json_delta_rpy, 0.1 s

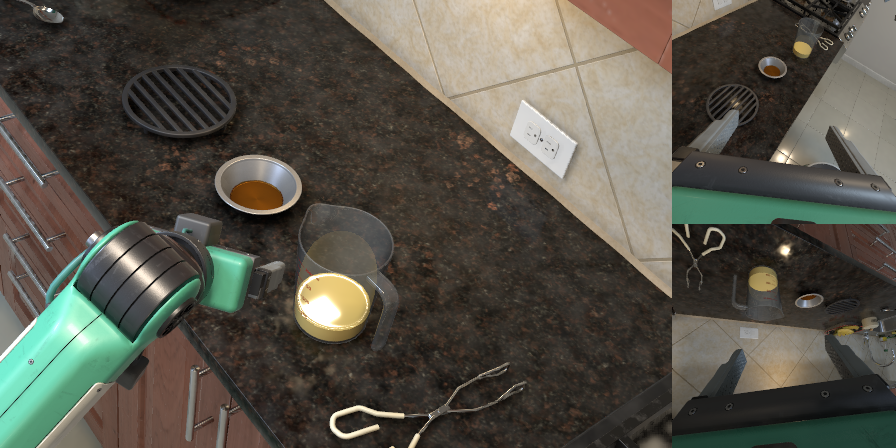R 489 -521 306, 67 41 -61, -57 82 -7, 99. L 576 127 318, 29 -74 -61, -90 -42 8, 110. Camera 92 -1051 1012, 51 50 -69, 79 -60 15

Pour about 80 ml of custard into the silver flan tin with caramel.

{"right": {"position": {"x": 23.6, "y": -10.5, "z": 2.5}, "rotation": {"roll": 2.2, "pitch": -1.1, "yaw": 1.0}, "grip": 0.84}, "left": {"position": {"x": 0.4, "y": -0.3, "z": -0.2}}}
